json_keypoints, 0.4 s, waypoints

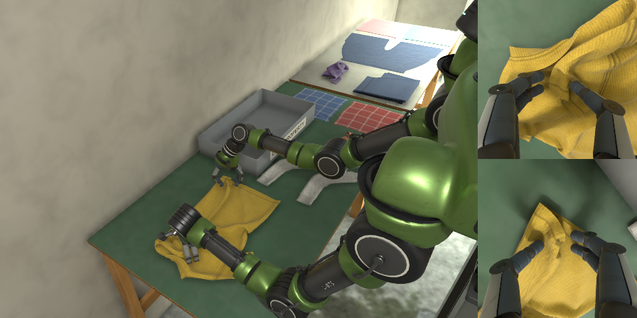R 746 -162 25, 0 0 -100, -70 -71 0, 41, tips 0 -29 145, 12 28 147, -12 28 146. L 645 177 28, 0 0 -100, 82 -57 0, 40, tips 0 29 145, 12 -28 146, -12 -28 147. Base. Camera 39 663 1004, 48 -61 -62, -80 -59 -4
{"right": {"points": [746.6, -162.3, 144.9, 767.6, -140.6, 24.9, 724.9, -183.6, 25.0], "thumb": [0.0, -29.4, 145.4], "index": [11.5, 28.3, 146.7], "middle": [-11.5, 28.1, 146.4]}, "left": {"points": [645.3, 176.7, 147.9, 669.9, 159.5, 27.9, 620.5, 194.0, 27.9], "thumb": [0.0, 29.3, 145.4], "index": [11.5, -27.9, 146.4], "middle": [-11.5, -28.3, 146.6]}, "base": [0.0, 0.0, 0.000]}

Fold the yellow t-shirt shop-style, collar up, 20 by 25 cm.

{"right": {"points": [709.5, -163.2, 248.8, 730.4, -141.7, 128.8, 688.0, -184.5, 128.9], "thumb": [0.0, -29.8, 145.3], "index": [11.5, 28.4, 146.6], "middle": [-11.5, 27.7, 146.3]}, "left": {"points": [614.0, 172.6, 249.1, 638.5, 155.4, 129.0, 589.2, 189.9, 129.1], "thumb": [0.0, 29.2, 145.4], "index": [11.5, -28.0, 146.3], "middle": [-11.5, -28.8, 146.7]}}
